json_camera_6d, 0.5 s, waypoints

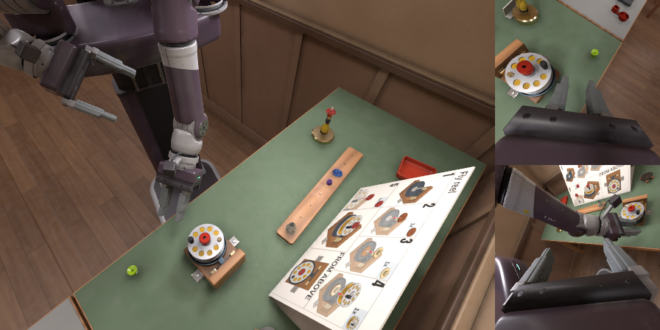R -266 -147 532, 84 34 42, -30 94 -15, 94. L -187 118 628, -25 95 18, -94 -28 19, 35. Base. Camera 676, 1 -59 -81
{"right": {"position": [-0.266, -0.147, 0.532], "rotation": [0.447, 0.002, -0.895, -0.303, 0.941, -0.150], "gripper": 0.094}, "left": {"position": [-0.187, 0.118, 0.628], "rotation": [-0.231, 0.119, -0.966, -0.940, -0.284, 0.190], "gripper": 0.035}, "base": [0.000, 0.000, 0.000]}

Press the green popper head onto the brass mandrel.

{"right": {"position": [-0.266, -0.147, 0.532], "rotation": [0.447, 0.001, -0.895, -0.302, 0.941, -0.150], "gripper": 0.094}, "left": {"position": [-0.270, 0.226, 0.597], "rotation": [-0.316, 0.047, -0.947, -0.881, -0.385, 0.275], "gripper": 0.035}, "base": [0.000, 0.000, 0.000]}
